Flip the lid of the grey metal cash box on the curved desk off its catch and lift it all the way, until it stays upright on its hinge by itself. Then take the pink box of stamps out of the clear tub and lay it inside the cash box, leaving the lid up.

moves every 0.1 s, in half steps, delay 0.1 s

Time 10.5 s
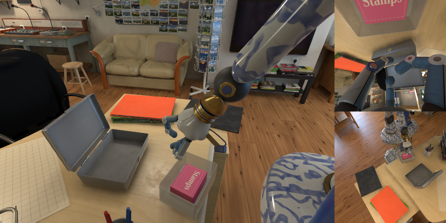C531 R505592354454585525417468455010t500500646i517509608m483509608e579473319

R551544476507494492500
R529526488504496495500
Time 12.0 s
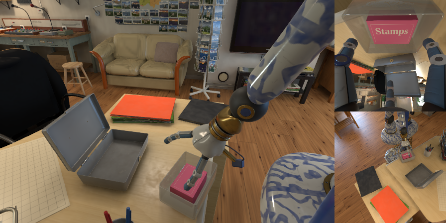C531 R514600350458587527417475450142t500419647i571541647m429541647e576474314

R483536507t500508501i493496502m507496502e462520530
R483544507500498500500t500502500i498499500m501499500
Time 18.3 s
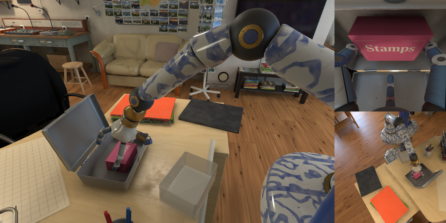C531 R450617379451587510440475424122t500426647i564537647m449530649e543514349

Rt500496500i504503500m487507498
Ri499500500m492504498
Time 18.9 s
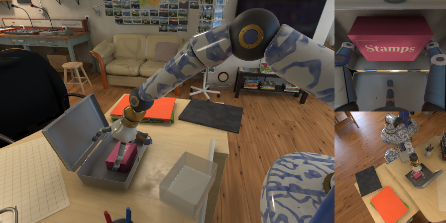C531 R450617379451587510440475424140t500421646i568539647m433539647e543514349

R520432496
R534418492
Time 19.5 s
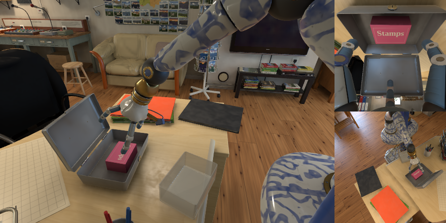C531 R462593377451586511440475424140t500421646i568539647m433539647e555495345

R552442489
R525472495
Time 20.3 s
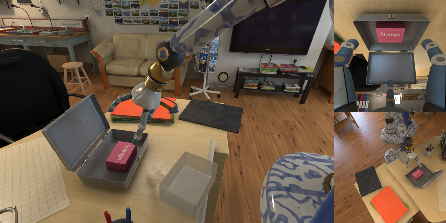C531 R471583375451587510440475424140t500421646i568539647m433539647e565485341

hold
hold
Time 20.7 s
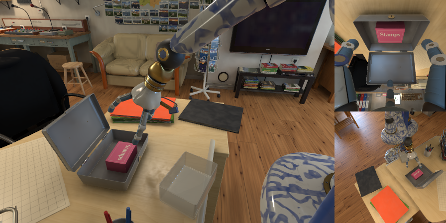C531 R471583375451587510440475424140t500421646i568539647m433539647e565485341

done
